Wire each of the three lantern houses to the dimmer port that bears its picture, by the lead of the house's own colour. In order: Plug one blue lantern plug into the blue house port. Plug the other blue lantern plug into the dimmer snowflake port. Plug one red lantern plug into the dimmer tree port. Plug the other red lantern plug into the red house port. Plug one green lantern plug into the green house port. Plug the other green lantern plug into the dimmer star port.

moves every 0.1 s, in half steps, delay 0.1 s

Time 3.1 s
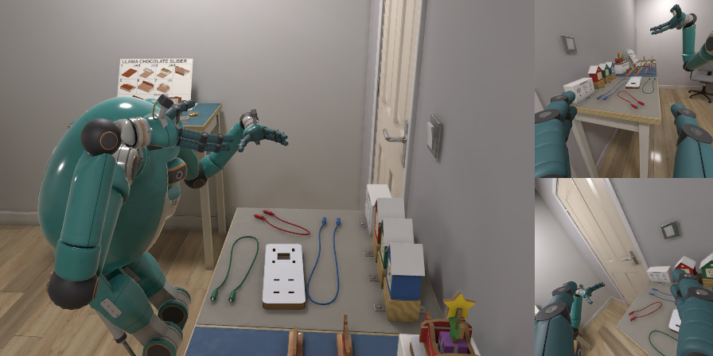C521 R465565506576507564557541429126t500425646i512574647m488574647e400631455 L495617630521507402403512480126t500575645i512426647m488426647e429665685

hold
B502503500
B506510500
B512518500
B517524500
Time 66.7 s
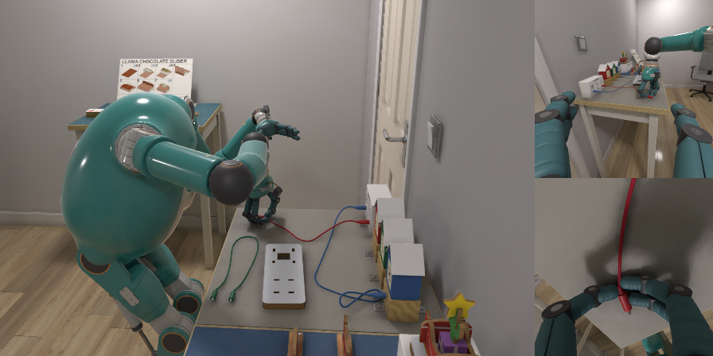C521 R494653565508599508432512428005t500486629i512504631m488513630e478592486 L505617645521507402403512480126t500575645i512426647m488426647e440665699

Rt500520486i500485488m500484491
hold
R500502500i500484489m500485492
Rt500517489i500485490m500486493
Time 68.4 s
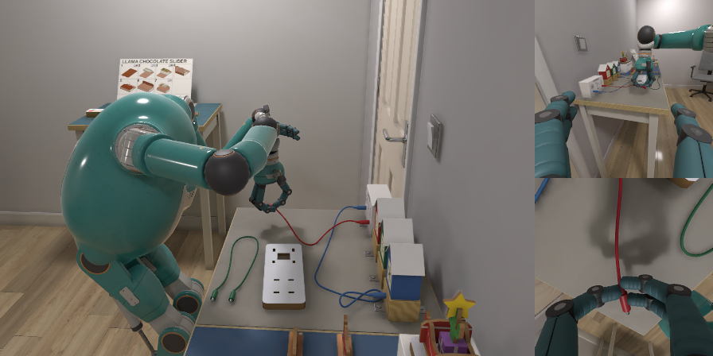C521 R503641557505600502407505464001t500489629i512503631m488511630e476585484 L505617645521507402403512480126t500575645i512426647m488426647e440665699

R551494453497580514500
R549496455499580512500
R544500456501580512500
R545500454503582512500
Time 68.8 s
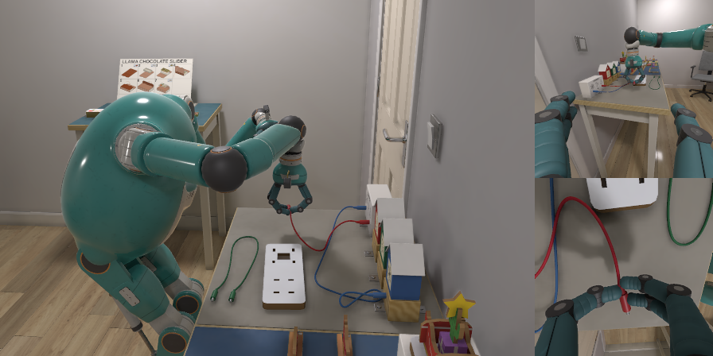C521 R514640546495600501403495524001t500489629i512503631m488511630e474583483 L505617645521507402403512480126t500575645i512426647m488426647e440664699

R544500456505582511500t500515490m500488494
R544502456507580509500
R547504454509580509500t500517489i500485490m500486493
R547506452511582507500t500518487i500484488m500485491
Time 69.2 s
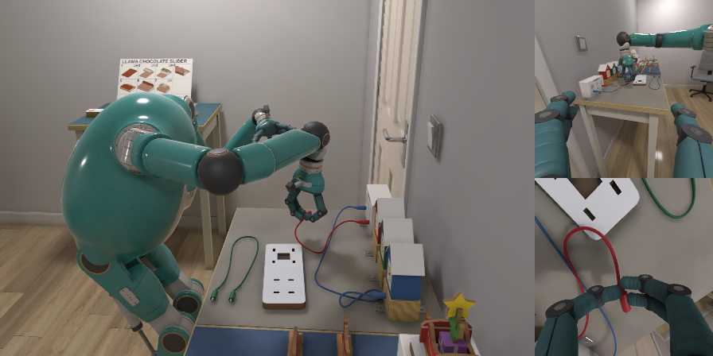C521 R523640537489599510435485574001t500489629i512503631m488510630e472585481 L505617645521507402403512480126t500575645i512426647m488426647e440664699

R549506453512582505500t500519486i500483488m500484491e483498486
R551510449512582503500e483500486
R555516447512578501500t500519486e485502488
R562526444510570501500e494512495
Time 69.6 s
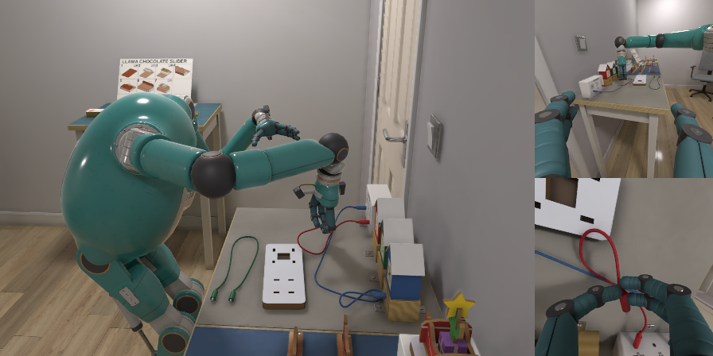C521 R534642527496597524489476596001t500489629i512503632m488510630e469585478 L505617645521507402403512480126t500575645i512426647m488426647e440665699

R567528448510558499500
R559526468506534499500
R546512484
R525504494
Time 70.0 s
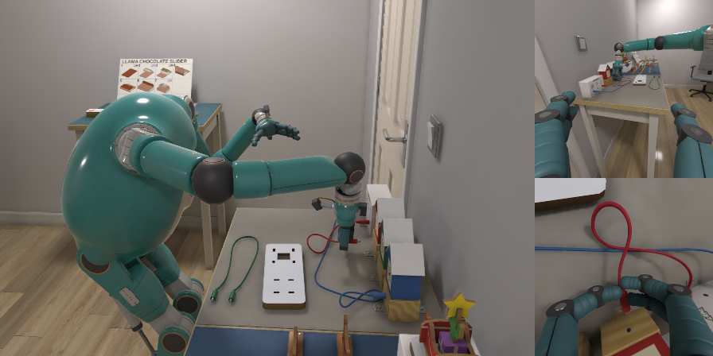C521 R547648518505595530523470593001t500489629i512503632m488510630e472589481 L505617645521507402403512480126t500575645i512426647m488426647e440664699

Rt500516488i500485489m500487492
R500500500t500514491i500487491m500488494
hold
hold
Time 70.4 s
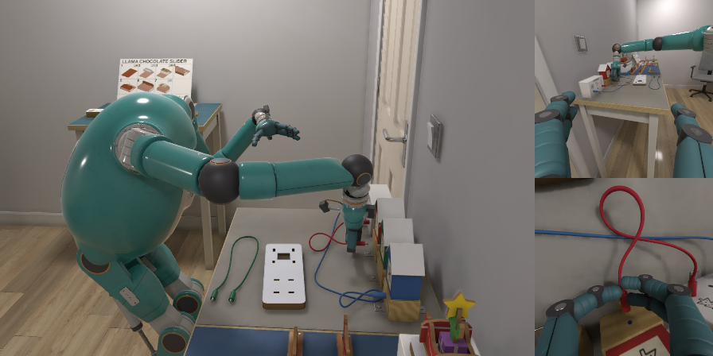C521 R549648518505595529522470593001t500489629i512504632m488510630e473589481 L505617645521507402403512480126t500575645i512426647m488426647e440664699

hold
hold
R500498502
hold
hold
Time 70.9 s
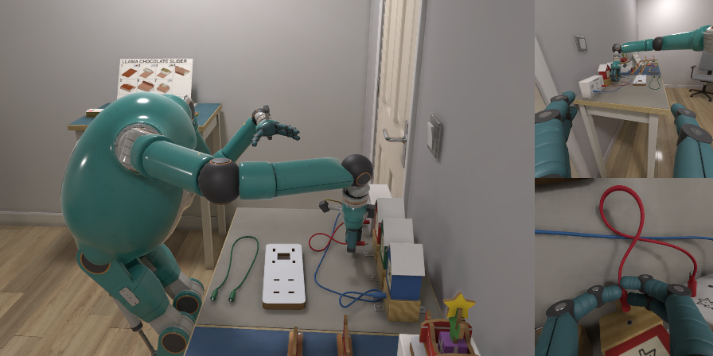C521 R549648518505595529522470593001t500489629i512504632m488510630e473589482 L505617645521507402403512480126t500575645i512426647m488426647e440664699

hold
R502500500
R506500499
R508498497
R508498497
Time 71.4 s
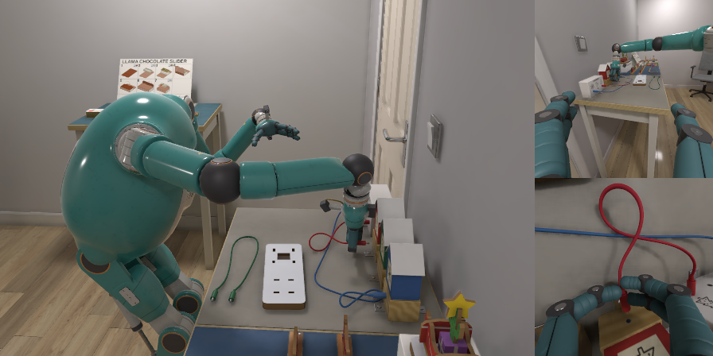C521 R550647518505595529522470593001t500489629i512504632m488510631e474589482 L505617645521507402403512480126t500575645i512426647m488426647e440664699

R510500499
R510500499
R508500499
R508500499
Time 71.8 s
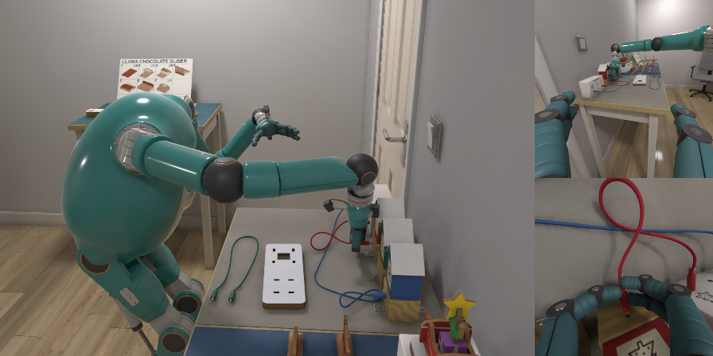C521 R552647517505595529522470593001t500489629i512504632m488510631e476589484 L505617645521507402403512480126t500575645i512426647m488426647e440664699

R510500499
R510500499
R512500497t500515490i500486490m500487493
R514500497t500517488i500484489m500486492
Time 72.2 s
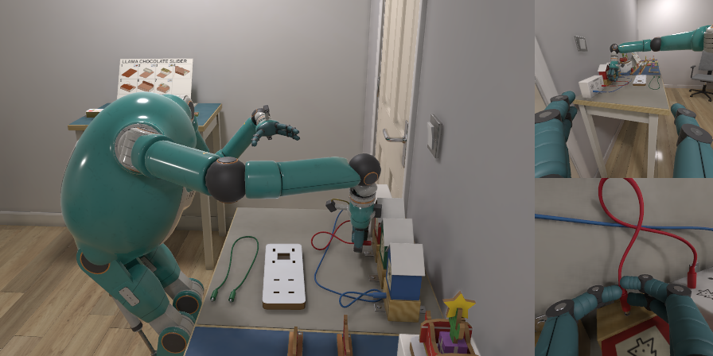C521 R553647517505595529522470593001t500489629i512504632m488510630e477590485 L505617645521507402403513480126t500575645i512426647m488426647e440664699

R516500500t500519486i500483487m500485490
R518500500i500482487m500484490
R520498498
R522496498
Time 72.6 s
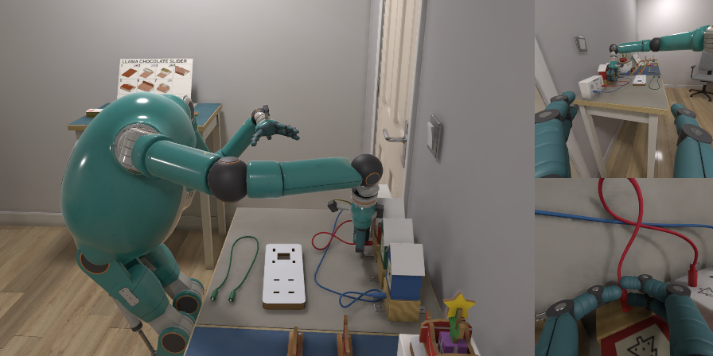C521 R554648517504596529522471593001t500489629i512503632m488510630e478590486 L505617645521507402403513480126t500575645i512426647m488426647e440664699

R522496498
R518496498
R520496498
hold
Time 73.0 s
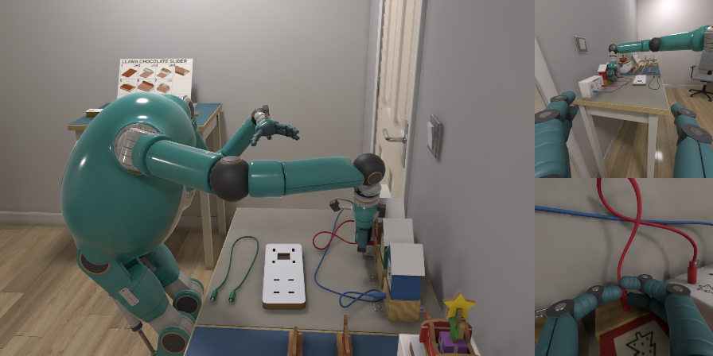C521 R555647517504596529523471593001t500489629i512503632m488510630e479590487 L505617645521507402403513480126t500575645i512426647m488426647e440664699

hold
R520502498
R522506498
R516504498
R510502499
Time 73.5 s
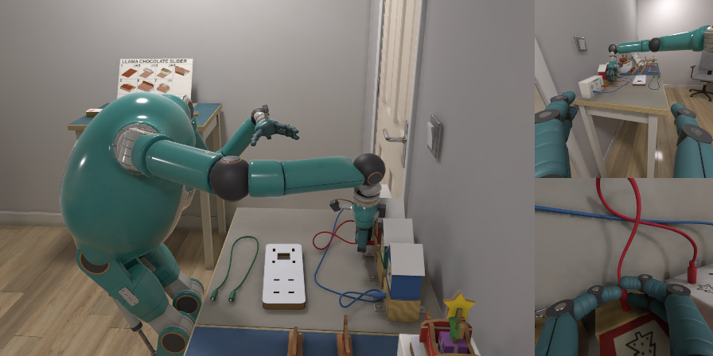C521 R555647517505596529523470593001t500489629i512503632m488510630e479590487 L505617645521507402403513480126t500575645i512426647m488426647e440664699

R504502500
R498502500
hold
hold
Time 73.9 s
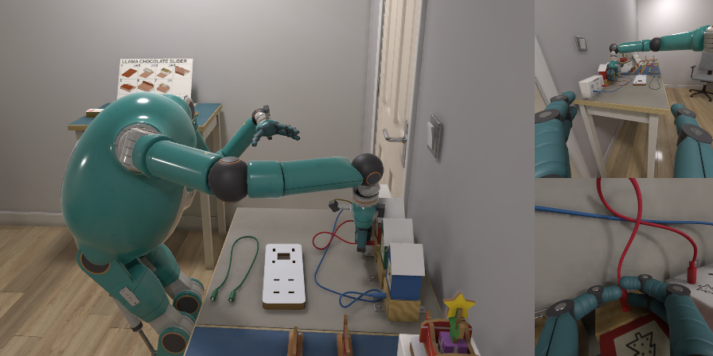C521 R555647517506595529522470593000t500489629i512503632m488510630e478590486 L506617645521507402403512480126t500575645i512426647m488426647e440664699

R500500502t500518487i500484488m500485491
Rt500519486i500483487m500484491
Rt500518487i500484488m500485491
Rt500513491i500490492m500490494
Rt500503497i500503496m500499498
Rt500495500i500512498m500505500
Rt500493501i500512499m500506501
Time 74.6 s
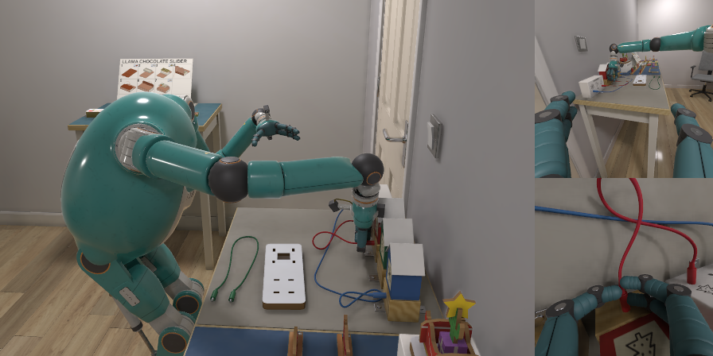C521 R555647517505595529522470593003t500489629i512506631m488511630e478590486 L505617645521507402403512480126t500575645i512426647m488426647e440664699

Rt500493501i500511499m500506501
R500500498i500505501m500503501
Rt500499500i500501500m500501500
Rt500501500
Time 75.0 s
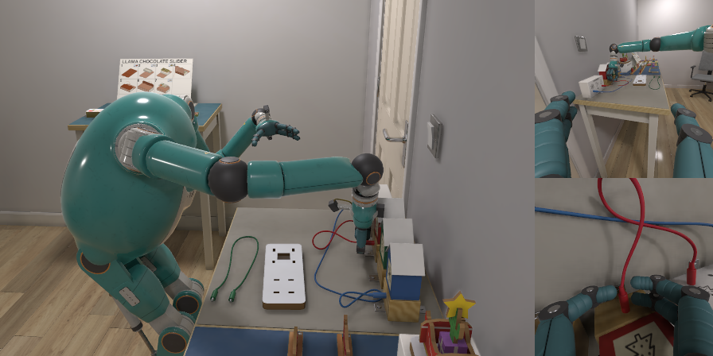C521 R555647517505595529522470593018t500482630i512517630m488517631e478590486 L505617645521507402403512480126t500575645i512426647m488426647e440664699

hold
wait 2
R496498500
R486488497
R473474491
